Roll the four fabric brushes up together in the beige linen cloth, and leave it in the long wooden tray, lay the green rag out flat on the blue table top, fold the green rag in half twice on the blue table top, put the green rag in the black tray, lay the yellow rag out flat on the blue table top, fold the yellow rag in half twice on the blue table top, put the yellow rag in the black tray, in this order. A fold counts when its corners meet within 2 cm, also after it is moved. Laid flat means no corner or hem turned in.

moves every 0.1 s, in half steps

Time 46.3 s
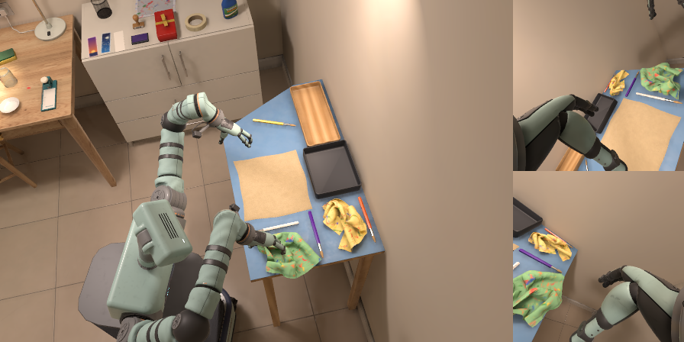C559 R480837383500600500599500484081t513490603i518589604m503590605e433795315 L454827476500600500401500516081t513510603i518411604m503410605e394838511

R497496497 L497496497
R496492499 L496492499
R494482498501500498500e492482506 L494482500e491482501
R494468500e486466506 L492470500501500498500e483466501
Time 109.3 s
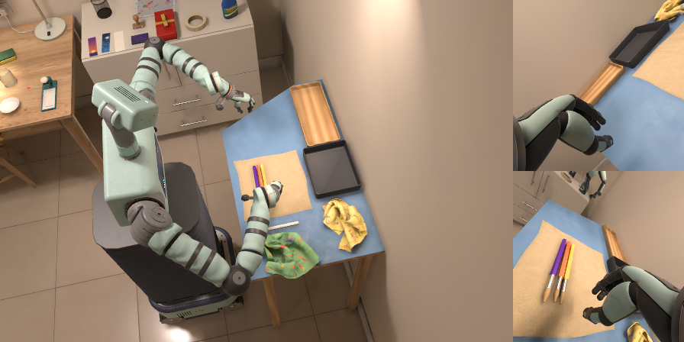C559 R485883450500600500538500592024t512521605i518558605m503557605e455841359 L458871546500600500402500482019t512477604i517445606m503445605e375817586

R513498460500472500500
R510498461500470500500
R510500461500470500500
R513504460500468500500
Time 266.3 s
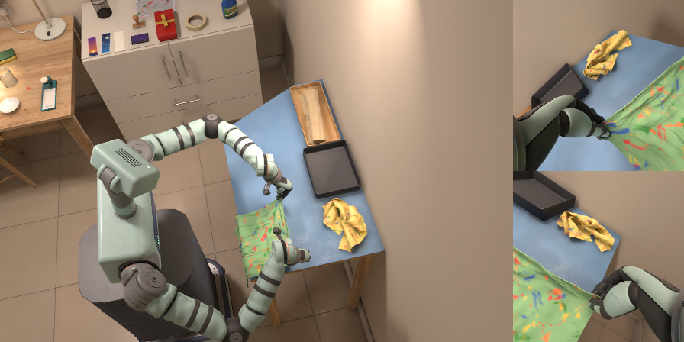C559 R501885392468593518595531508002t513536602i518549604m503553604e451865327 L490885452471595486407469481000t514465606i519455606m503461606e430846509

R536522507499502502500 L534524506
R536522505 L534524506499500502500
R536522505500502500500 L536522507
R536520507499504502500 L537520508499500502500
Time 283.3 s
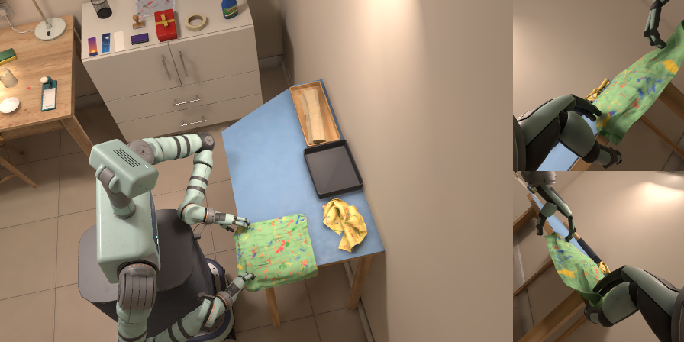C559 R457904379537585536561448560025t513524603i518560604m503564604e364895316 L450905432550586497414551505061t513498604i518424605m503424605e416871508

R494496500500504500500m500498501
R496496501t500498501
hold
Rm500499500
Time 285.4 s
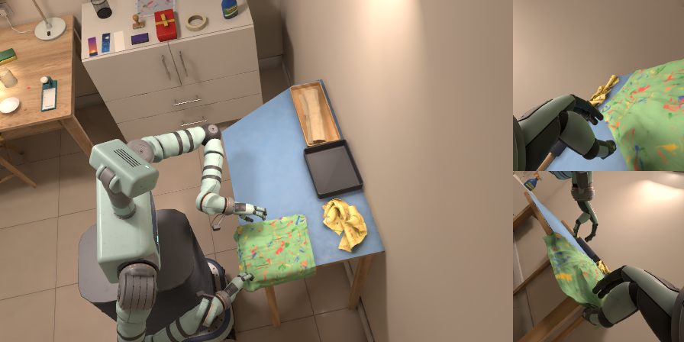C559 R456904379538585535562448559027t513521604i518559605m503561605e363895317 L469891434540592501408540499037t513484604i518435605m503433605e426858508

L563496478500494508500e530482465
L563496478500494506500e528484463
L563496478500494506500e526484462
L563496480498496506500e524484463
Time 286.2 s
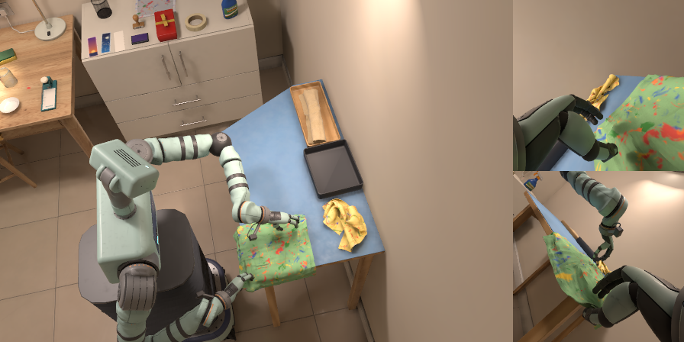C559 R456904378538585536562448559027t513521604i518559605m503561605e362895317 L498893425529596503405530491044t513489604i518433605m503433605e436851492

L545520491499500502500
L535516494
L525512495500500500500
L511506497
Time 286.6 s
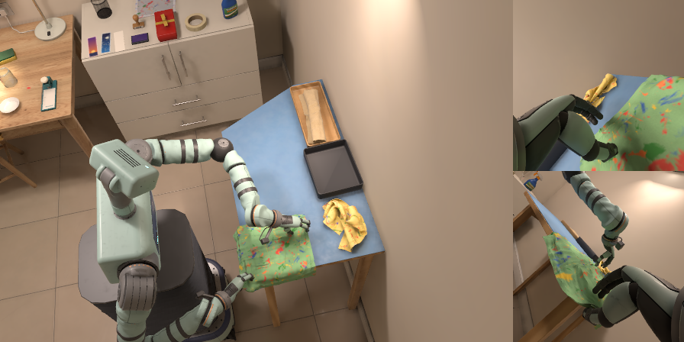C559 R456904378538585536562448559027t513521604i518559605m503561605e362895317 L506897423528596503404528491044t513489604i518433605m503433605e438851486

hold
L497498501
hold
hold
R497494501t500499500 L497500501
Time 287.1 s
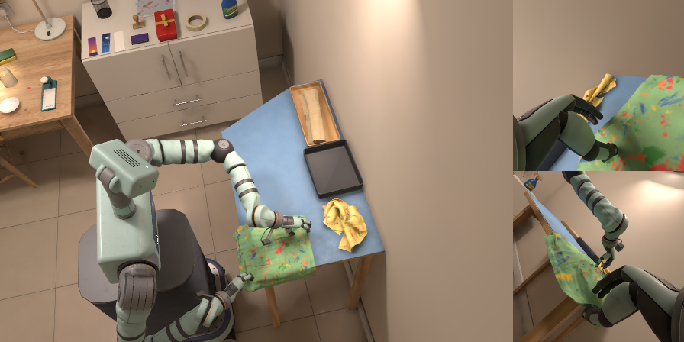C559 R456904378538585536562448559027t513521604i518559605m503561605e362895317 L507898422528596503404528491044t513489604i518433605m503433605e438852485

R497492501t500498500i500501501 L497502501
R497488501 L497504501
R498486499t500498500 L497504501
R500488500 L497502501
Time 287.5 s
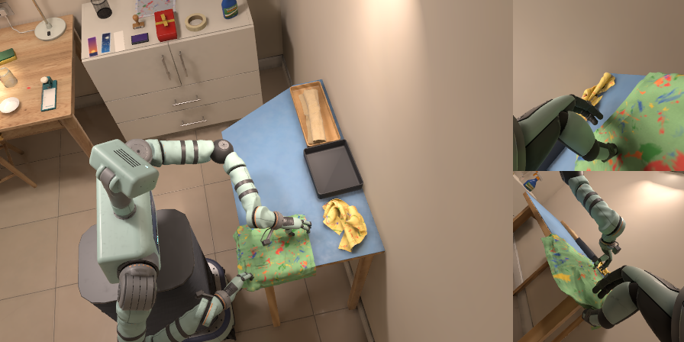C559 R456902378538585536562448559030t513518604i518560606m503561605e363895317 L507899423528596503404528491044t513489604i518433605m503433605e438852485

R499490502 L499500502
L499500502
hold
hold
R499498502 L501500504
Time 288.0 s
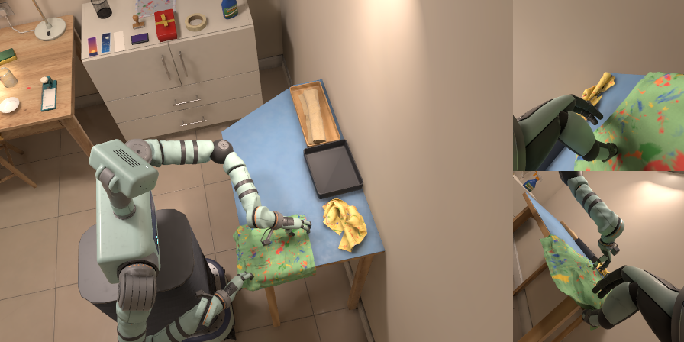C559 R456902378538585536562448559030t513518604i518560606m503561605e363895317 L507899423528596503404528491043t513489604i518433605m503433605e438853485

R501498504 L504500508t500500501
R503496505 L507500513
R505496506 L510500516
R504498508 L509500518
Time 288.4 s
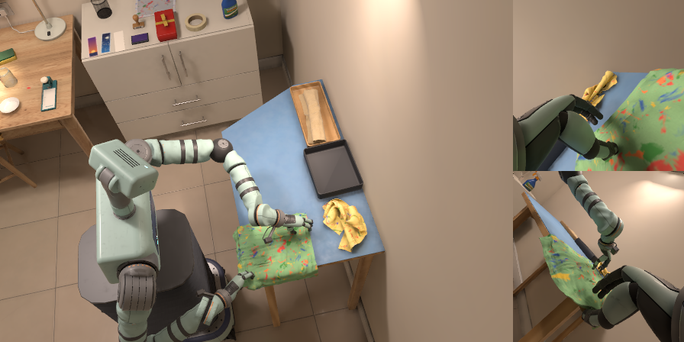C559 R457902379538585536562448559030t513518604i518560606m503561605e365895317 L509899425528596503404528491043t514488605i518433605m503433605e438852486

R504498508 L509500518t499501500e501492509
R504496508 L509500518
R505496506 L510500516
R505498506 L509500518t498502500
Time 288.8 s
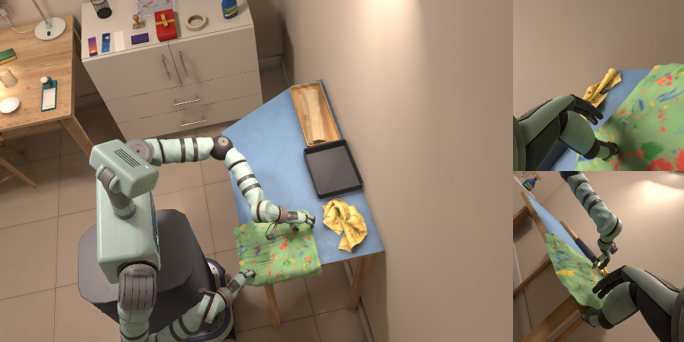C559 R458902381538585536562448559030t513518604i518560606m503561605e366897318 L511899428528596503404528491043t514489605i518433605m503433605e438851488

R504498508 L507500517
R505496506 L507500513
R503496503 L505500510t498501499
hold
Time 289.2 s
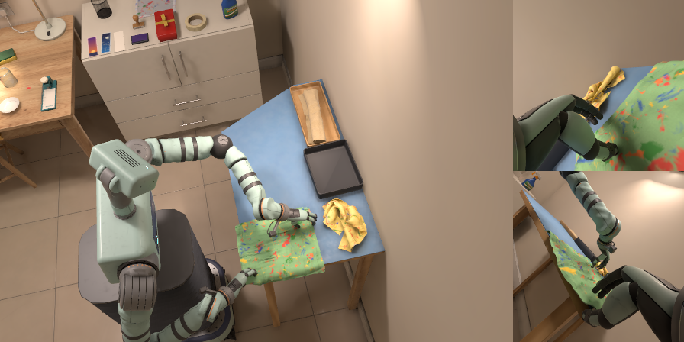C559 R459901381538585536562448559030t513518604i518560606m503561605e368897319 L512899430528596503404528491044t513489604i518433605m503433605e438850489

hold
hold
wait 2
R498498499t500501500i500497500m500499500 L495486503t499502500i500499500m500499500
R499496496t500505500i500494500m500495500 L491472503t499505501i500496500m500496500
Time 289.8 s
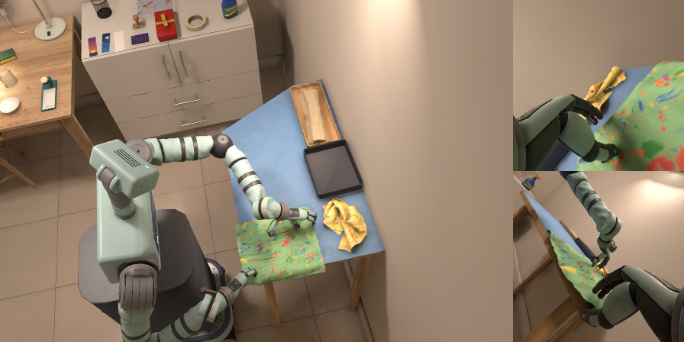C559 R459902381538585536562448559029t513518604i518559606m503561605e368897319 L512898431528596503404528491045t512490604i518432605m503432605e438850490

R500496494i500494500 L482466505t500504501
R497496495i500493500m500495500 L473468506t501502500
R497498495t500504500i500493500m500495500 L463472511500502500500e493486529
R499498496i500493499m500495500 L452474512e489488534
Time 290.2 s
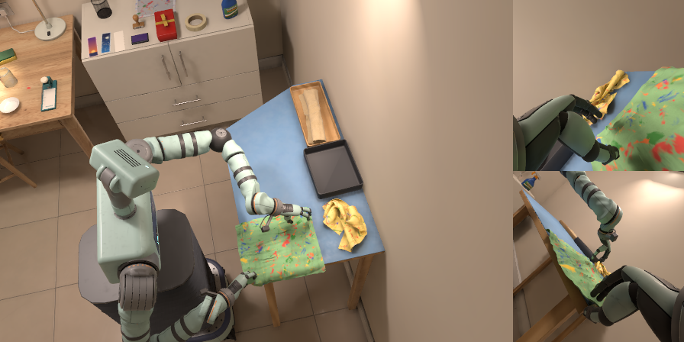C559 R460901380538585536562448559016t513524604i518551606m503554605e368897318 L505892432528596503404528492051t512493604i518429605m503429605e437847495

R499496496t500503500i500493499m500495500 L445476514501502498500e487494536
Rt500504500i500494500m500495500 L441480513501504498500
R497498497t500504500m500495500 L438484512500504500500
R495498496t500504500i500495500m500495500e496500505 L436488511500504500500
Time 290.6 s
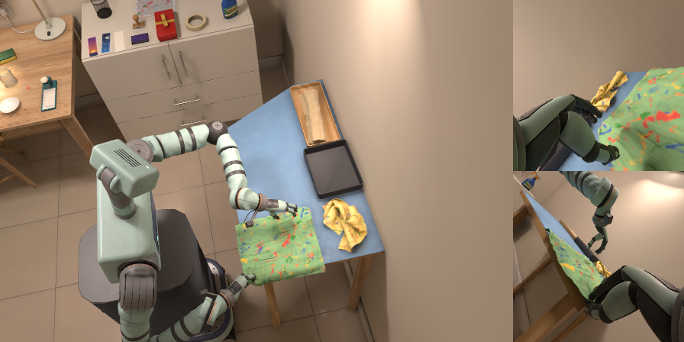C559 R460901379538585536562448559006t513528604i518545606m503548606e368896317 L493888435530595502405530494051t513493604i518429605m503429605e433847503

R495498496499502502500t500504500i500494499m500494500 L439494508501504498500
R495498496t500504500i500494498m500494500 L441498507501504498500
R493500496497500501500t499505500m500494499 L444498505e486506519
R493500496t499505500m500494500 L445500502501504498500e487506515
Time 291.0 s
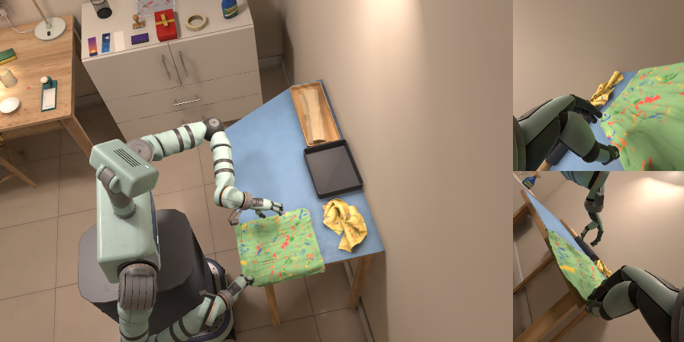C559 R459902378537586534563449559000t513530605i518541605m503542605e366896317 L480887436531595501405531497051t513493604i518429605m503429605e429849508

Rt500506500 L445502502e488512513
Rt500507499 L443504501499504496500e486518510
Ri499499499m500497498 L444506499499504496500e484522510
Rt501511496i499495498m501495497 L444508499499504496500e484526505
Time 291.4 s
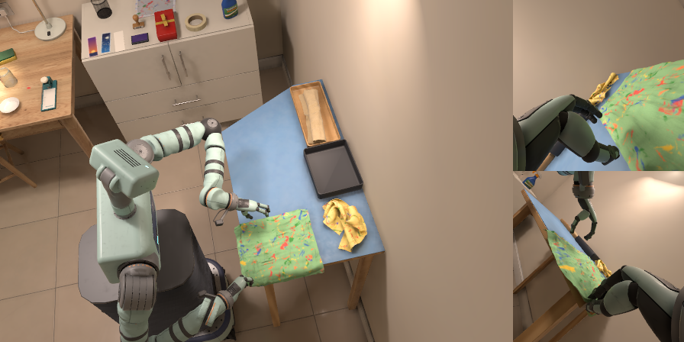C559 R458902378537586534563449559000t512531606i518542605m503541607e366896317 L468889436535594500406535500051t513493604i518429605m503429605e426852511

Rt501514495i499493497m501494496 L446510498502504494500e484526503
Rm501494497 L453510498501502496500e487526500
L461508496499502497500
L471508497501502498500
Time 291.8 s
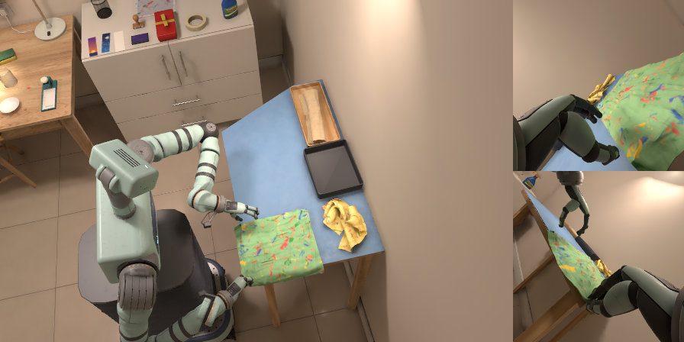C559 R458902378537586534563449559000t513532605i518541605m503541606e366896317 L459891435537593499407537502051t513493604i518429605m503429605e423858511

R498496499 L484504499501500498500
hold
hold
hold
L492498498501500498500
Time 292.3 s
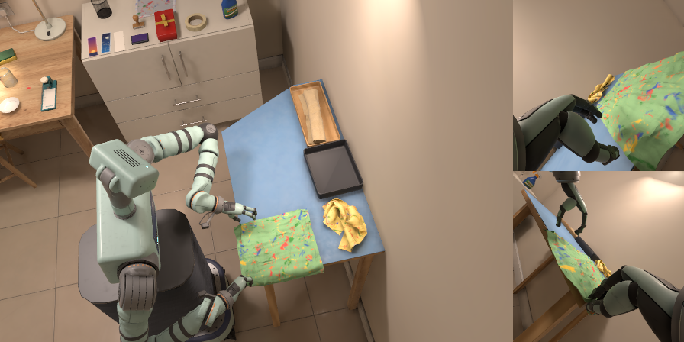C559 R458902377537586534563449559000t513532605i518541605m503541606e366896317 L457892435538593499408538502051t513493604i518429605m503429605e422860511

L485498493501500496500
L480502490499500496500
L478504489500500494500
L478506489500500494500
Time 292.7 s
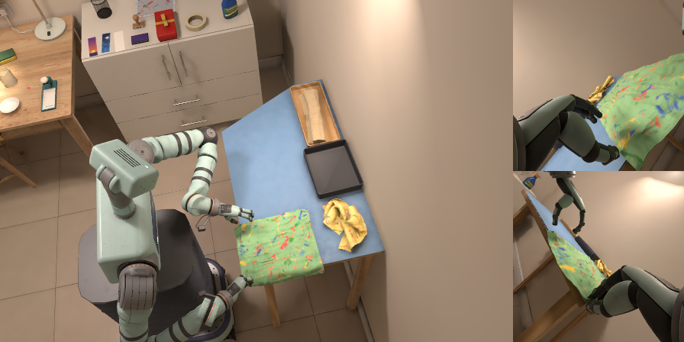C559 R458902377537586534563450559000t513532605i518541605m503541606e366896317 L454893433541591499409541502051t513493604i518429605m503429605e420865509

L480506490500500494500e497516489
L480508490500500494500
L482510490500500494500
L484514491500500494500
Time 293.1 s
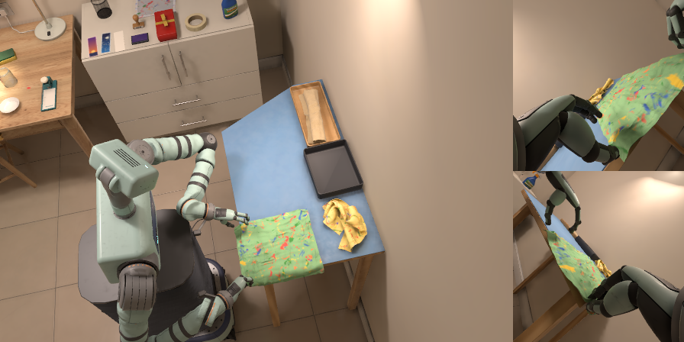C559 R458902377537586534563450559000t513532605i518541605m503541606e366896317 L450895431546589499411546502051t513493604i518429605m503429605e419869506

L486516491500500494500
L488518492500500494500
L490520493500500494500
L495522494500502494500
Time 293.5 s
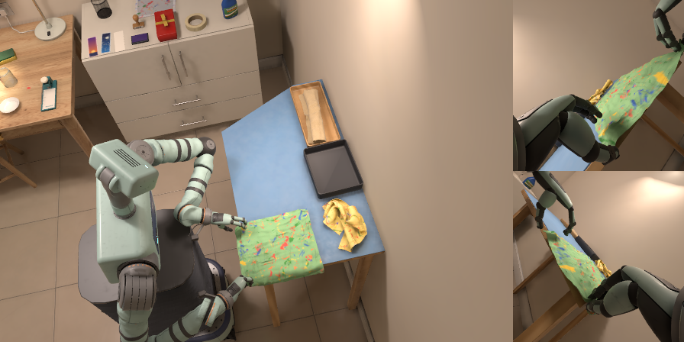C559 R458902377537586534563450559000t513532605i518541605m503541606e366896317 L448899429549587499413549502051t513493604i518429605m503429605e417873504

L501522496499502496500
L507514498499500497500e509494497
L511506499e511490497
L517498499e513486500
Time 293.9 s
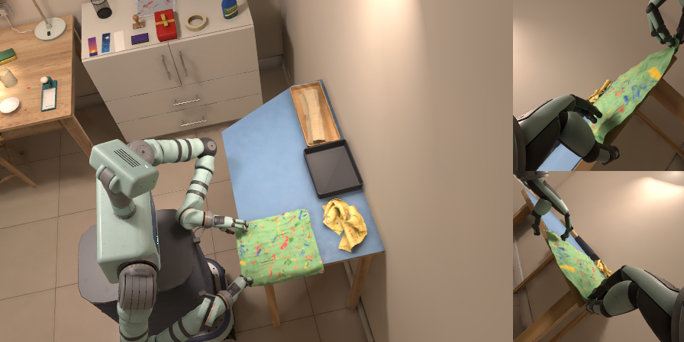C559 R458902377537586534563450559000t513532605i518541605m503541606e366896317 L449903429552585499415552502051t513493604i518429605m503429605e419873503

L521492500e513482500
L516488501e510484501
L510484501e508488502
L506484502e506492502
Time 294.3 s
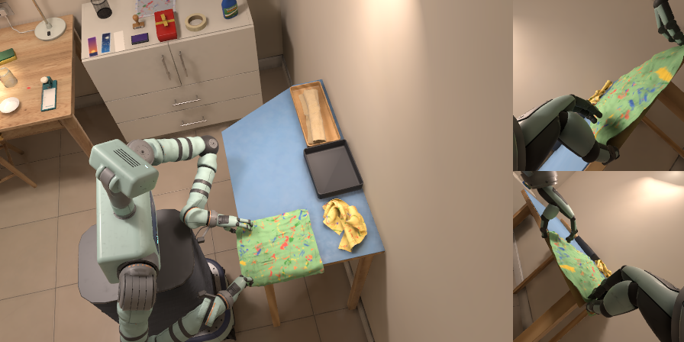C559 R458902377537586534563449559000t513532605i518541605m503541606e366896317 L454902428552586499414552502051t513493604i518429605m503429605e421869503

L504486501e504494501
L500490500e502496501
hold
hold
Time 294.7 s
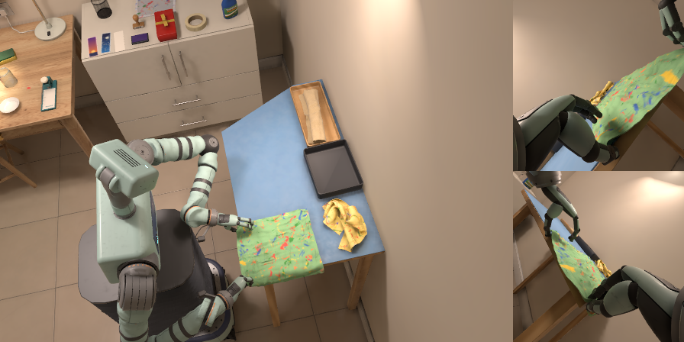C559 R458902377537586534563449559000t513532605i518541605m503541606e366896317 L454900428552586499414552502051t513493604i518429605m503429605e421869504

hold
L497496501t500494500i500505500m500505500
L494496500
L492496500t500494500i500505500m500505500
L494496500t500495500i500505500m500505500
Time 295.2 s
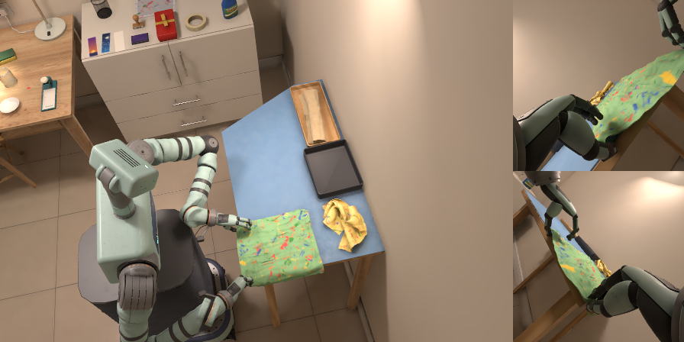C559 R458902377537586534563449559000t513532605i518541605m503541606e366896317 L454900428552586499415552502041t513487604i518434605m503434605e421869503

L493496502i500505500m500505500
L491496501t500496500i500505500m500505500
Lt500497500i500505500m500505500
L494498500t500496500i500505500m500505500
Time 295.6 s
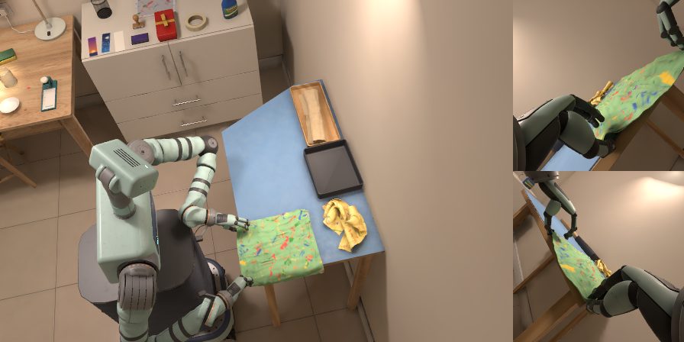C559 R458902377537586534563449559000t513532605i518541605m503541606e366896317 L452900429552586499414552502032t513484604i518439605m503439605e420870504

L494500500t500496500i500505500m500505500
L494500500i500505500m500505500
L494500500t500496500i500505500m500505500
L494500500t500496500i500505500m500505500
